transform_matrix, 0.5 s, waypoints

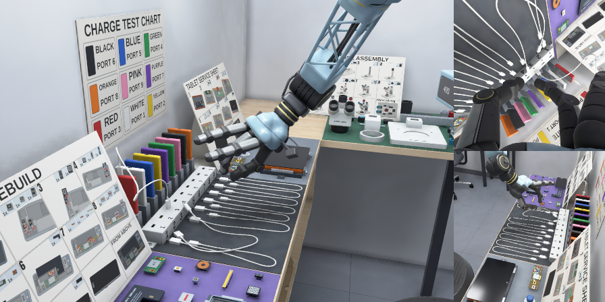R 700 67 143, 66 13 -74, 54 59 59, 19, tips 0 -22 176, 30 123 159, 0 20 178, -30 125 157. Base. Camera 640 1054 574, 7 -93 -36, -100 -8 1
matrix: -0.516 0.542 0.663 0.700 0.793 0.594 0.132 0.067 -0.322 0.595 -0.736 0.143; gripper: 0.019; thumb: 0.000 -0.022 0.176; index: 0.030 0.123 0.159; middle: 0.000 0.020 0.178; ring: -0.030 0.125 0.157
base: 0.000 0.000 0.000

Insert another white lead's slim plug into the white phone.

matrix: -0.530 0.429 0.731 0.716 0.737 0.660 0.147 0.060 -0.419 0.617 -0.666 0.146; index: 0.030 0.125 0.157
